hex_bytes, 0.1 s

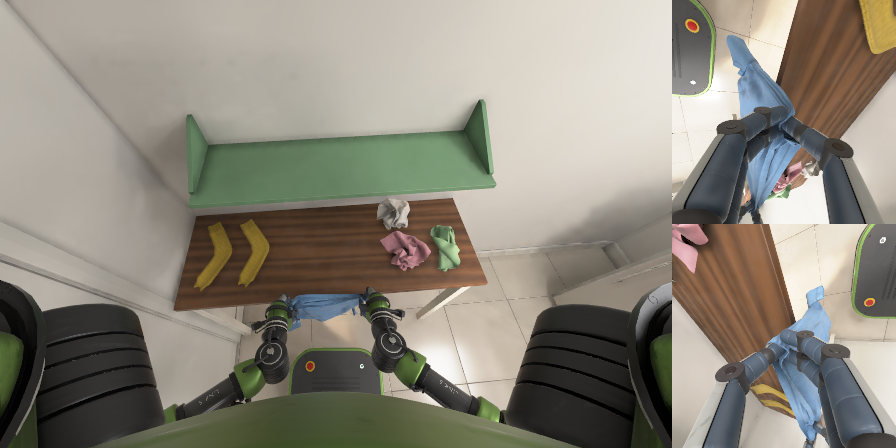R 96 830 220, -17 88 45, -13 43 -89, 0, tips 0 -5 146, 12 4 147, -12 3 147. L -147 831 200, 9 88 48, -28 -44 85, 0, tips 0 5 145, 12 -4 146, -12 -6 147. Base. Camera 1751, 0 85 52, 100 0 0

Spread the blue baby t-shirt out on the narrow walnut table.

8027AD8B879E817802FFF80080080080080080080080080080985C8BF8498077F8FFF800800800800800800800800800800800800
